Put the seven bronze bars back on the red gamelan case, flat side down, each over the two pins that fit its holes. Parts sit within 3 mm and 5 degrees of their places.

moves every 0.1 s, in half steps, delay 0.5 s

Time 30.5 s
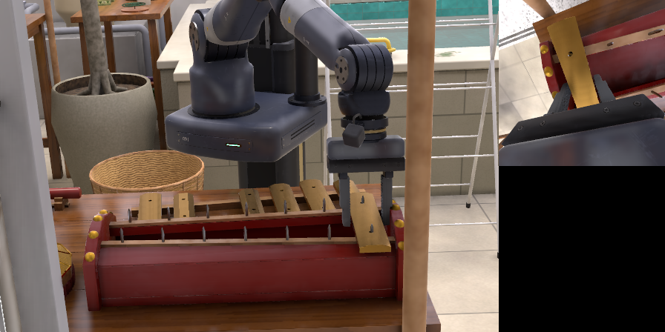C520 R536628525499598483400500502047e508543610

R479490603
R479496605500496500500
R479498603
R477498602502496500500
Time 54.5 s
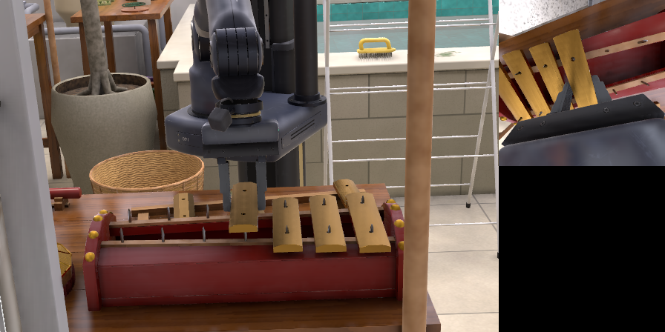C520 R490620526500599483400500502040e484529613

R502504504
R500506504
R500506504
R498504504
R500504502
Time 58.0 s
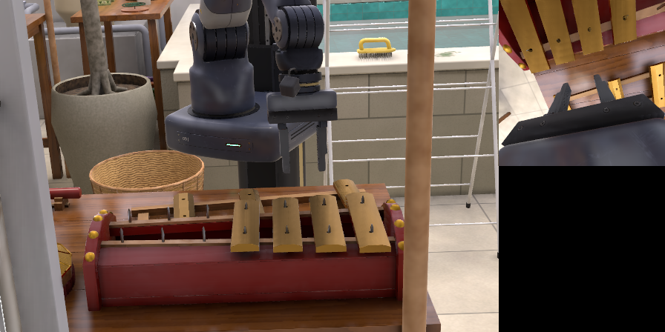C520 R517618562501598482400500496047e495509636

R532550547
R521546534500498498500
R512540521500498498500
R507528513500498500500
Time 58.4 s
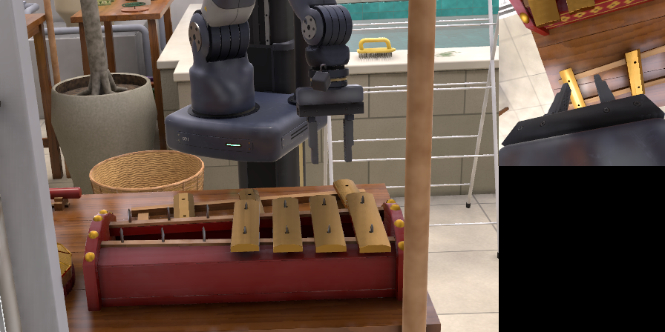C520 R531624582501598482400499493047e503506644

R503518506500498500500
R500508502
R498504502
hold
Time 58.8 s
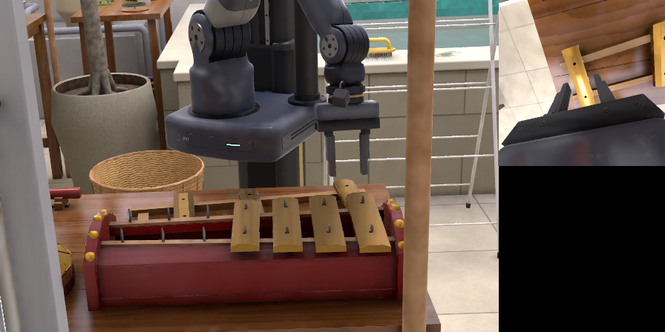C520 R538635591501598482400500491047e509509642

hold
hold
R498504500
R500514498
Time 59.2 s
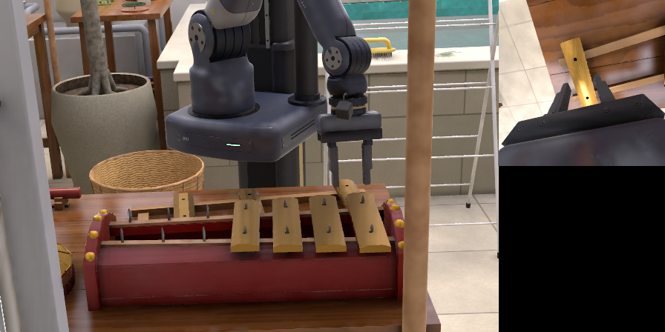C520 R539638592501598482400500490047e511510641

R500522498
R500526500
R500524502
R498516502
R498508502500500500472
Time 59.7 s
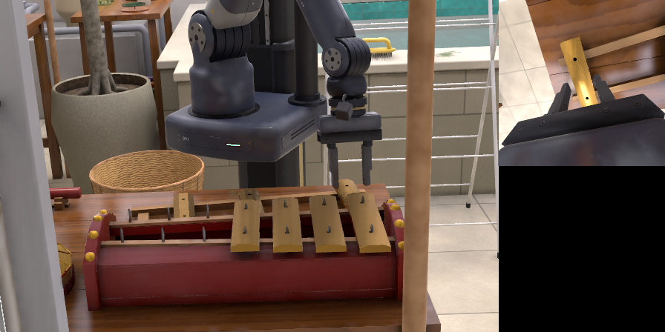C520 R539639592501598482400500490047e511511641

hold
R500500500
hold
hold
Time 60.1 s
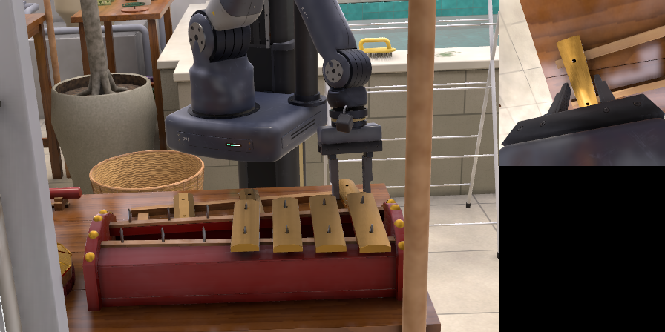C520 R539645592501598483400500490047e514514637

hold
R498492500
R498478500
R498456498500502498500
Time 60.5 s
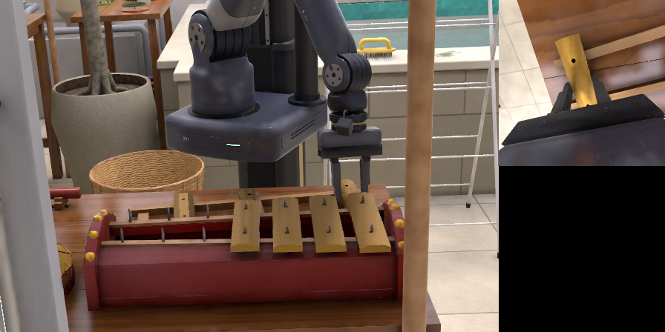C520 R539646592501598483400500490039e514515637

R494438495
R483420484500502500500
R467412467500504500500
R452422450
R439442436498502500500
R432460430498502500500
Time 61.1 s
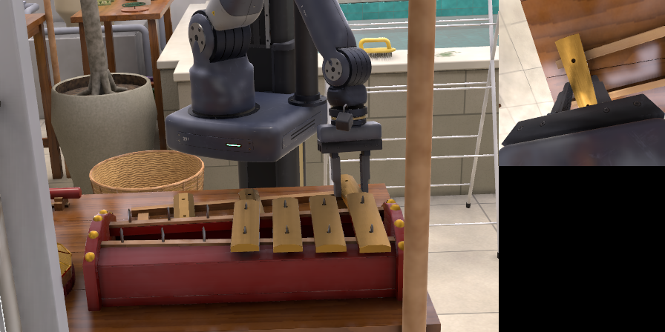C520 R539642591501599483400500491039e512512639

R426470425500504500500
R426482423
R426490423498502500500
R424494423498504500500
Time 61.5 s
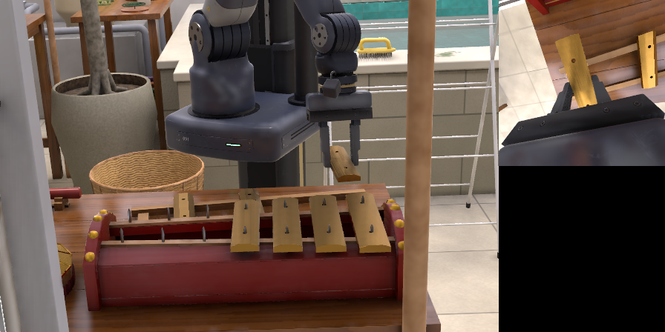C520 R532625585502599483400500493039e502505645

R422496423
R424496423
R426496425498504500500
R428496425
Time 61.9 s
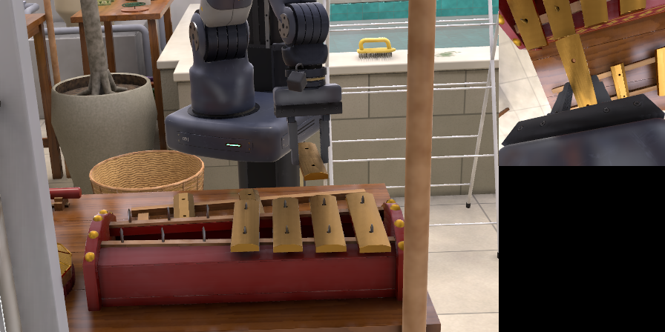C520 R514619566501599484400500495039e493507637

R430496428
R437496438498502500500
R444494447498504500500
R456494456498504502500
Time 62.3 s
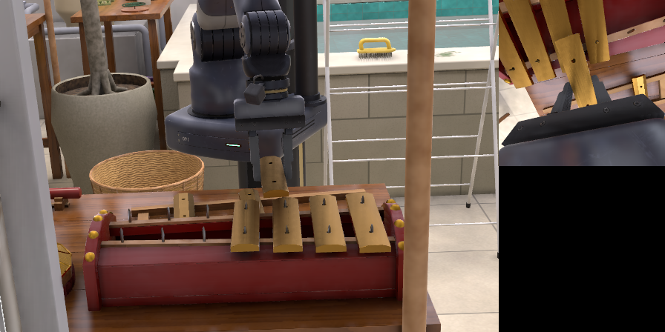C520 R498619549501599483400500497039e486514627

R465494465500504502500
R476494476
R483494484498502500500
R489498493
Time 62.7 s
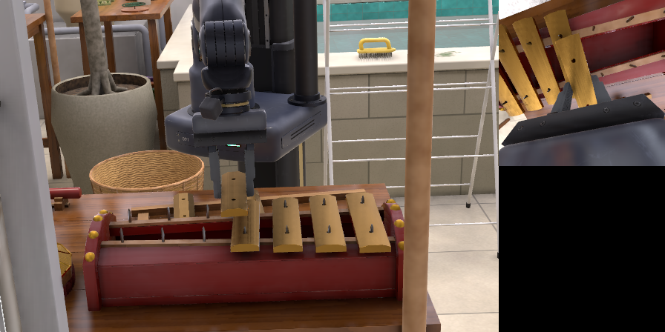C520 R483619534501599483400501499039e480522618

R494500499
R500500502
R502498502
R500496502
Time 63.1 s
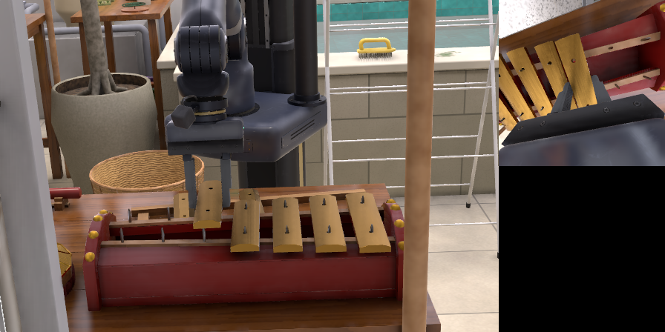C520 R476619527500599483400500501039e477527614

hold
hold
R500496504
R499500506
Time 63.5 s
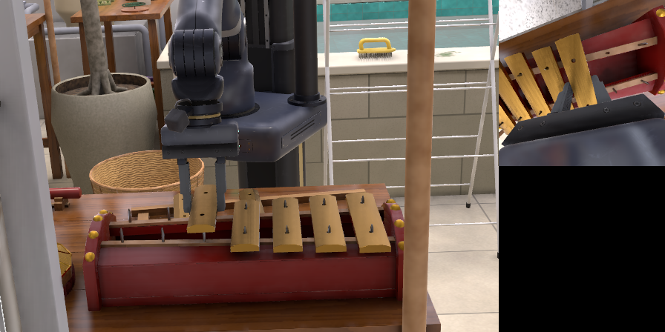C520 R475620526500599483400500502039e477528614

R499504508
R499504506
R500504502
R500506502
R500506504
